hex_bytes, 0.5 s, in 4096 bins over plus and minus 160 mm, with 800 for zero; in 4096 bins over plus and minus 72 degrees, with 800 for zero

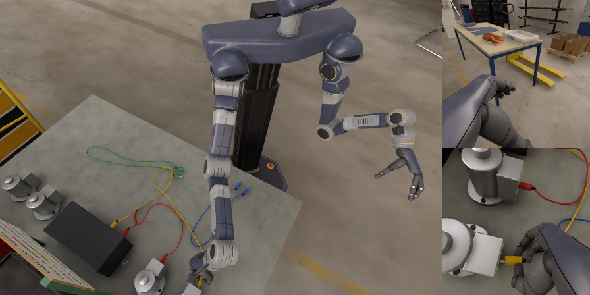R -57 983 120, 8 86 -51, -69 41 59, 0, tips 11 35 106, 19 56 107, 6 45 63, -10 43 56, -22 42 51. L 610 801 394, -41 77 -49, -63 14 76, 96, tips 15 12 123, 21 -106 124, 4 -106 125, -13 -107 122, -28 -104 102. Base. Camera 1838, 1 82 57, 100 -1 0

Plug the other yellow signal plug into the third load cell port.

7B480C7E2800800800FF08008008008008008008008008008008008008008008008047FF804800800800000800800800800800800800800800800800800800800800800800800
